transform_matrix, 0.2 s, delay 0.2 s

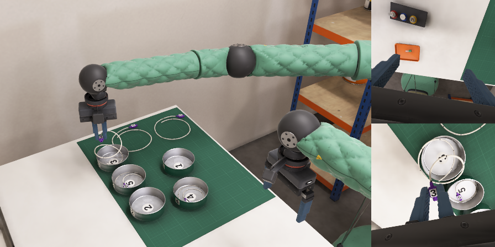R 1040 -575 145, 2 -1 -100, -95 31 -2, 14. L 776 -14 236, 0 0 -100, 0 -100 0, 110. Camera 1313 444 953, -40 -70 -60, -87 49 1
right matrix: -0.305 -0.952 0.023 1.040 -0.952 0.305 -0.005 -0.575 -0.002 -0.023 -1.000 0.145; gripper: 0.014
left matrix: 1.000 -0.001 -0.001 0.776 -0.001 -1.000 0.002 -0.014 -0.001 -0.002 -1.000 0.236; gripper: 0.110

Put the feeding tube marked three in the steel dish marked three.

right matrix: -0.304 -0.953 0.001 1.030 -0.953 0.304 0.003 -0.579 -0.004 0.000 -1.000 0.074; gripper: 0.010
left matrix: 1.000 -0.001 -0.003 0.776 -0.001 -1.000 0.003 -0.013 -0.003 -0.003 -1.000 0.235
